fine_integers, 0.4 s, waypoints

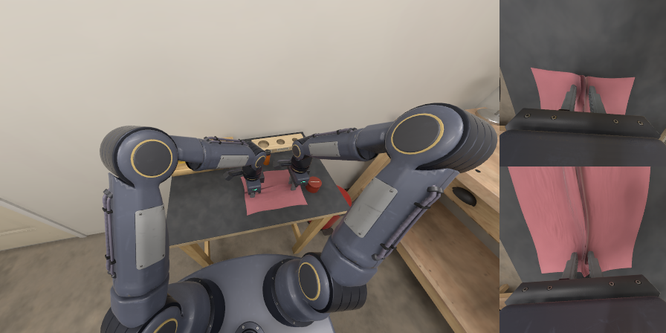R 409 -265 13, 0 0 -100, 100 0 0, 19. L 407 -85 13, 0 0 -100, 100 1 0, 23. Base. Head -10 50. Camera 47 -14 618, 63 -11 -77, -17 -98 0
40907,-26457,1338,-22151,-22225,-7,1894,40746,-8543,1343,22124,22266,14,2283,0,0,0,-1737,8733

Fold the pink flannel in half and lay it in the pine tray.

40896,-26517,1059,-22137,-22222,-9,1593,40723,-8478,980,22124,22277,-7,1445,-2,5,1,-1712,8731
